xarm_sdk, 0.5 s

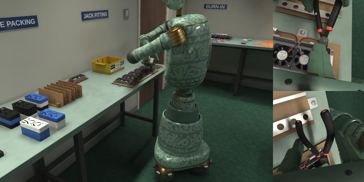R 284 -321 75, -52 11 -84, -80 27 53, 56. L 301 -237 49, -19 -75 -64, -97 26 -1, 0. Base. Camera -22 1648 607, 22 -90 -38, -97 -24 0
right.set_servo_cartesian([284.1, -320.9, 75.3, 147.8, -3.3, -106.8])
right.set_gripper_position(435)
left.set_servo_cartesian([301.2, -236.9, 48.6, -179.2, -50.4, -105.4])
left.set_gripper_position(0)
base.move(0.0, 0.0, 0.0)

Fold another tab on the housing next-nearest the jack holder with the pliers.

right.set_servo_cartesian([288.6, -310.4, 80.9, 147.5, -3.4, -106.6])
right.set_gripper_position(363)
left.set_servo_cartesian([313.1, -228.0, 63.9, -180.3, -50.1, -105.6])
left.set_gripper_position(39)
base.move(-0.3, -0.1, -0.1)
